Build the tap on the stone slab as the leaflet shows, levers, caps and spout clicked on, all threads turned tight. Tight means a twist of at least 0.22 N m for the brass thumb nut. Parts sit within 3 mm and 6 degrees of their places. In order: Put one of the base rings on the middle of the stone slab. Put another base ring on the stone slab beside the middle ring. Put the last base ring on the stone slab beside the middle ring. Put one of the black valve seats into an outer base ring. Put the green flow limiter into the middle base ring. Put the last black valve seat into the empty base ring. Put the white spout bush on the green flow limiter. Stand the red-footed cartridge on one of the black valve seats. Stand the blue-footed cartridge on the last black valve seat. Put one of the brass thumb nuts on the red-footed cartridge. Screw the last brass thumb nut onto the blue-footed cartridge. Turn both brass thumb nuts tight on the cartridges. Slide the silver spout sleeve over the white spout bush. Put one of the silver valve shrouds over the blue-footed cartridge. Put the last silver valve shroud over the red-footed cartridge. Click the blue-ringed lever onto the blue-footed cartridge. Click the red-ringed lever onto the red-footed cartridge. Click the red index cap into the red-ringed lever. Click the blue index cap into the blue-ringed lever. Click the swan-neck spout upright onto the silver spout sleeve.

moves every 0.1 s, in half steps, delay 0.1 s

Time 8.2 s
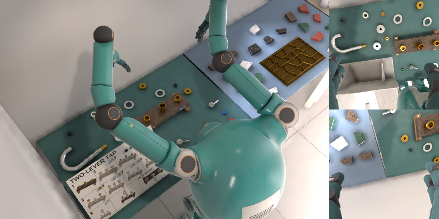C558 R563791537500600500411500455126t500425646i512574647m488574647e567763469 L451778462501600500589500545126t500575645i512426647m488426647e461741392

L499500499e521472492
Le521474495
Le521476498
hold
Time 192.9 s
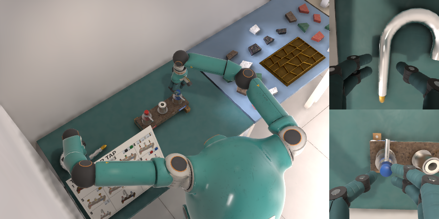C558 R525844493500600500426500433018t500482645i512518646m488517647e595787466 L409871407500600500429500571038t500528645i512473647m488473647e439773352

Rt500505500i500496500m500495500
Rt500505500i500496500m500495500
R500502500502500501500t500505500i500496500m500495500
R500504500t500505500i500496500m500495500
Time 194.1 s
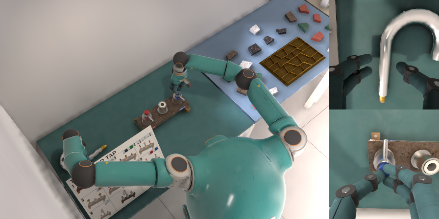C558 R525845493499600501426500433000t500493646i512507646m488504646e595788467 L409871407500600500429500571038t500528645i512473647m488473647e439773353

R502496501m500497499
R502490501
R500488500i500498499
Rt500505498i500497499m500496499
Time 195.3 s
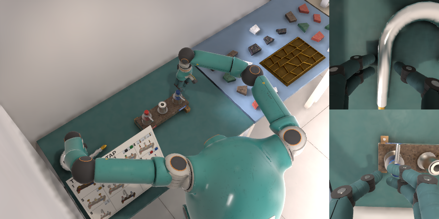C558 R537840496500600501426501433023t500480646i512520647m488519647e611785472 L409880408500600500429500571026t500523645i512479647m488479647e438775359

R604530526 Lt500496500i500505500m500505500
R578538519 Lt500498500i500505500m500505500
R546536513 Lt500493498i500506498m500506498
R520522506 Lt500476489i500518492m500518492
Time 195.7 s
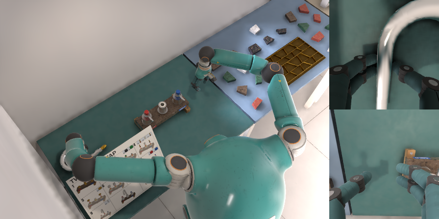C558 R557846501499600500426499433039t500471646i512528647m488528647e628789475 L409882408500600500429500571020t500521646i512483647m488483647e438775359

Lt500462476i500529484m500529484
Lt500459472i500532482m500533482
Lt500459472i500533482m500533482
Lt500460473
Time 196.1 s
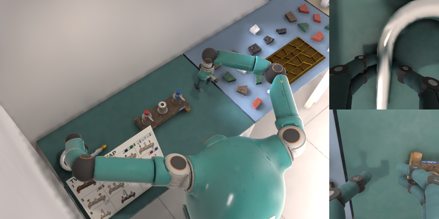C558 R558848502500600500426500432040t500471646i512528647m488528647e628789475 L409882408500600500429500571016t500518644i512485646m488484646e438775359

L502496501
L509482513
L519466526502496497500
L533450545506476490500
L545440559512456481500
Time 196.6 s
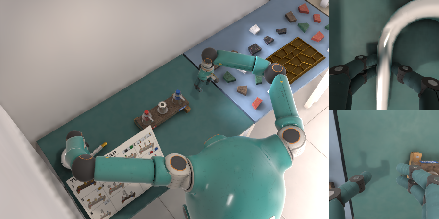C558 R558848502500600500426500432040t500471646i512528647m488528647e628789475 L412877412502600501427501568016t500518644i512485646m488484646e438774358

R500502500 L549438564514442474500
L552442564511436467500
L551448558509436463500
L550452555506436461500
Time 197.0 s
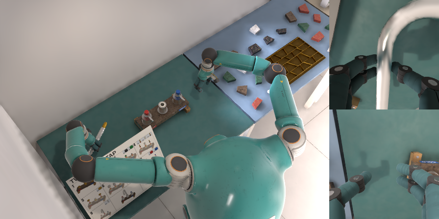C558 R558848502500600500426500432040t500471646i512528647m488528647e628789475 L424864427520597516406514531016t500518644i512485646m488484646e438773358

L549454550502438459500
L550456548501440458500
L549458545497440456500
L549460543493444451500
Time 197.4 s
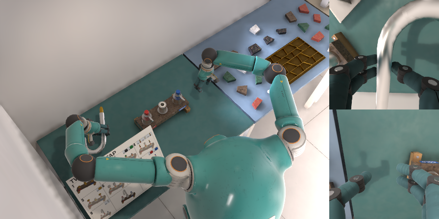C558 R558848502500600500426500432040t500471646i512528647m488528647e628789475 L435854438538587532411544486016t500518644i512485646m488484646e439772358

L550460541491446447500
L551462542488448448500
L554462541485452445500
L555464537483456442500
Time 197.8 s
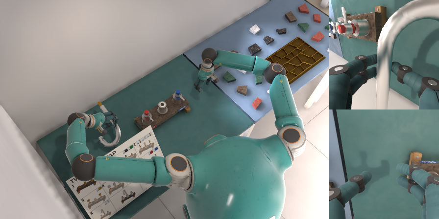C558 R558848502500600500426500432040t500471646i512528647m488528647e628789475 L447845448554571545448570452016t500518644i512485646m488484646e438773359

L555464537481458441500e501498517
L556464538479462439500
L561462538476466437500
L562464537474468436500
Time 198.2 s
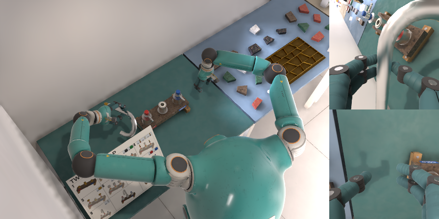C558 R558848502500600500426500432040t500471646i512528647m488528647e628789475 L460837457567550555501573432016t500518644i512485646m488484646e438773363

L565464536475474435500
L569464537473478433500
L574464537471482434500
L579464536471486434500
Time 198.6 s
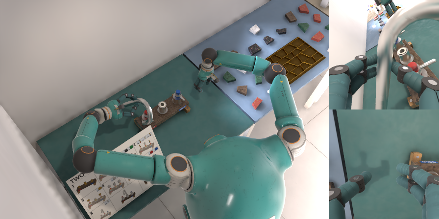C558 R558848502500600500426500432040t500471646i512528647m488528647e628789475 L475828466575526561546547424016t500518644i512485646m488484646e438774368

L588464537471490434500e503508544
L592466537473494438500e504512550
L586474533482496460500e506508546
L574488525492498483500
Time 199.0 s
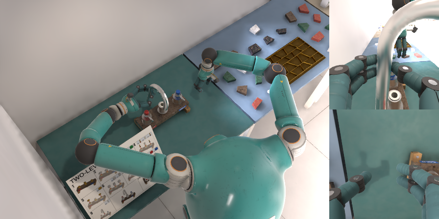C558 R558849502500600500426500432040t500471646i512528647m488528647e628789475 L495820474578503563563504422016t500518644i512485646m488484646e439777379

L550496515499500494500
L526510507
L511506502
L503502499
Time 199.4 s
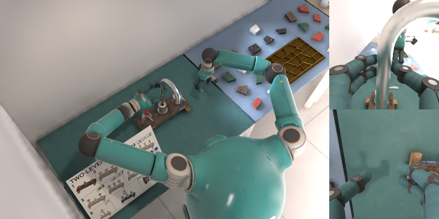C558 R558848502500600500426500432040t500471646i512528647m488528647e628789475 L504820478578500563563500422016t500518644i512485646m488484646e439778383

hold
hold
hold
L495504497499496497500
L492508495500494496500
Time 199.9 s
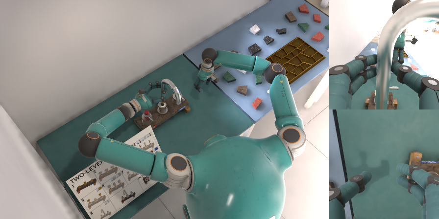C558 R558848502500600500426500432040t500471646i512528647m488528647e628789475 L504821477577500564564500423016t500518644i512485646m488484646e439778382

L492506495499494497500
L495504497
L498510499
L500516500501500498500
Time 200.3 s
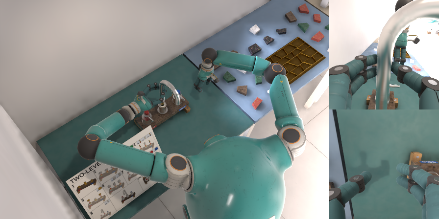C558 R558848502500600500426500432040t500471646i512528647m488528647e628789475 L502823476575499566566499425016t500518644i512485646m488484646e439779381

L500524500
L500532500
L500532500
L500526500
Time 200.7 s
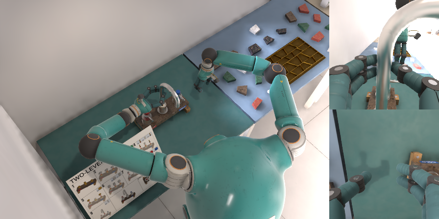C558 R558848502500600500426500432040t500471646i512528647m488528647e628789475 L502829476575498566566499425016t500518644i512485646m488484646e439783384

L502520501
L500518500
L498520499
L498524499
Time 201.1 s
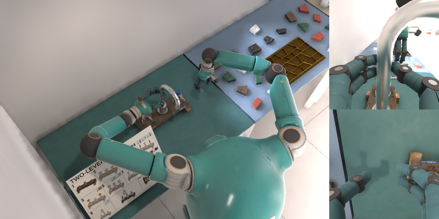C558 R558848501500600500426500432040t500471646i512528647m488528647e628789475 L503831477575497566566500425016t500518644i512485646m488484646e439785385

L497528501
L496526500
L494514501
L494502501
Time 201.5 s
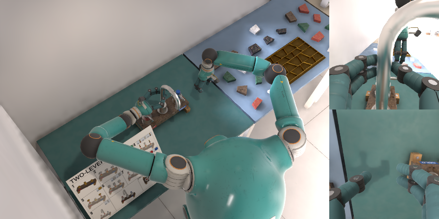C558 R558849501500600500426500432040t500471646i512528647m488528647e628790475 L503831476575497566566500425016t500518644i512485646m488484646e439785385

L496500500
hold
hold
hold
